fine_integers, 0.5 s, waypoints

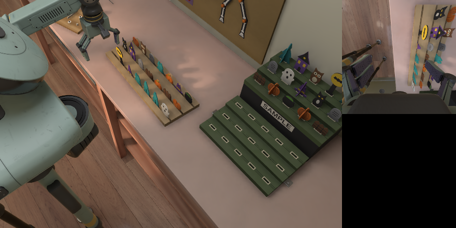R 492 250 1004, 0 0 -100, 100 -9 0, 120. Base. Camera 138 -544 1800, 37 42 -83, 75 -66 1
49249,24959,100385,23204,21166,1,11992,0,0,0

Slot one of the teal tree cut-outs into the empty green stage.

49201,24990,100403,23197,21162,0,12000,6004,-6325,-3
